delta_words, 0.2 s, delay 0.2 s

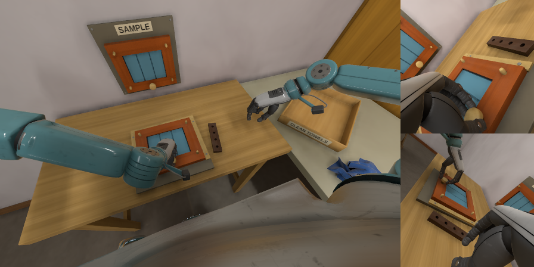R 208 417 360, -14 99 1, -99 -14 9, 13, tips 15 27 125, 15 67 126, 6 43 74. L -105 483 220, -1 100 0, 0 0 -100, 20, tips 23 -29 124, 24 -65 125, 6 -64 125. Base. Camera 1403, 0 82 57, 100 0 0

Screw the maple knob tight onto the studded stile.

R right 0 open 1t500500500i499501500m500500499 L left 1 away 5 ccw 8 tipright 1 open 3t501502500i500497500m500497500
